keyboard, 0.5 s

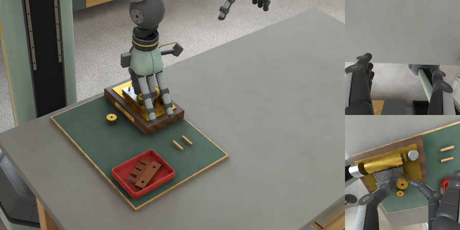R -11 749 939, 0 100 0, 48 0 -88, 31, tips 0 -25 145, 23 103 129, 0 24 147, -23 102 129. L 254 652 1241, 0 100 0, -80 0 -60, 126, tips 0 76 145, 23 -74 147, 0 -74 147, -23 -74 147. Base. Camera 830, 6 65 76, 100 -8 0

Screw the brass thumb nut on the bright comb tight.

R> a1 s1 e13 x24 thumb 0 7 1 middle 0 -8 0
